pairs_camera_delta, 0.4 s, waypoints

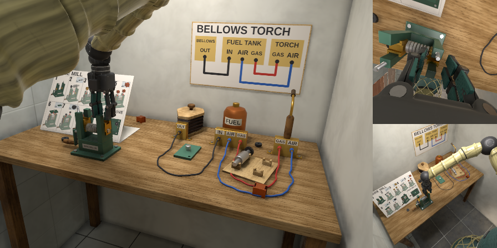R -303 -42 992, -3 94 34, 94 14 -30, 43. Base. Camera 474, 3 -94 -34

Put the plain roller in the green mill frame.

position x=+58 y=-61 z=-29 rotation rx=-0.1 ry=+1.6 rz=+0.4 grip=+15 | base forward=+0 left=+0 turn_left=+0.0
